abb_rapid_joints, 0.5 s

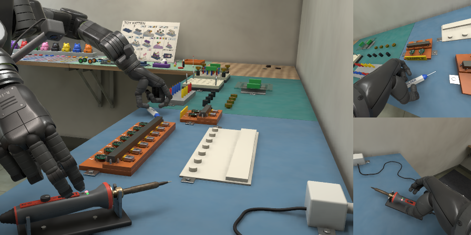R joints 98 71 -95 134 41 -83 127, 478 -284 858, 33 27 -90, 63 -77 0, 42, tips 15 18 124, 24 76 126, 6 75 125, -10 40 66, -21 39 59. L joints 119 95 -126 135 40 -61 91, 404 375 798, 13 -20 -97, -84 -54 0, 15, tips 17 -25 106, 17 -68 107, 6 -43 74, -9 -40 66, -22 -39 60. Torso joints 185. Base. Camera 726 -719 1066, -22 94 -25, 97 23 3
T_ROB_R: MoveAbsJ [97.9,70.6,-95.1,133.7,41.4,-83.1,126.9], vmax, fine, tool0;
T_ROB_R: g_MoveTo 42.2;
T_ROB_R: Set_thumb [14.6,18.2,124.0];
T_ROB_R: Set_index [24.0,75.5,125.6];
T_ROB_R: Set_middle [6.4,75.3,125.1];
T_ROB_R: Set_ring [-9.6,40.0,65.7];
T_ROB_R: Set_little [-21.5,39.2,59.4];
T_ROB_L: MoveAbsJ [119.4,95.3,-126.2,134.9,40.3,-61.5,91.4], vmax, fine, tool0;
T_ROB_L: g_MoveTo 15.3;
T_ROB_L: Set_thumb [16.8,-25.5,106.2];
T_ROB_L: Set_index [17.3,-68.2,107.2];
T_ROB_L: Set_middle [6.3,-43.3,74.3];
T_ROB_L: Set_ring [-9.4,-40.0,66.0];
T_ROB_L: Set_little [-21.5,-39.3,59.9];
Set_torso [185.4];
Set_base [0.0,0.0,0.0];

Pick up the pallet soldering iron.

T_ROB_R: MoveAbsJ [93.3,67.1,-96.8,130.2,36.1,-80.6,129.4], vmax, fine, tool0;
T_ROB_R: g_MoveTo 41.0;
T_ROB_R: Set_thumb [14.7,19.6,124.0];
T_ROB_R: Set_index [24.0,74.0,125.5];
T_ROB_R: Set_middle [6.4,73.8,125.1];
T_ROB_R: Set_ring [-9.6,39.9,65.2];
T_ROB_R: Set_little [-21.3,39.2,59.1];
T_ROB_L: MoveAbsJ [117.0,92.6,-128.4,133.6,36.2,-59.2,95.9], vmax, fine, tool0;
T_ROB_L: g_MoveTo 14.5;
T_ROB_L: Set_thumb [16.9,-26.9,106.3];
T_ROB_L: Set_index [17.3,-67.2,107.2];
T_ROB_L: Set_middle [6.3,-43.4,73.8];
T_ROB_L: Set_ring [-9.4,-39.9,66.0];
T_ROB_L: Set_little [-21.3,-39.3,60.2];
Set_base [-0.1,0.1,0.0];
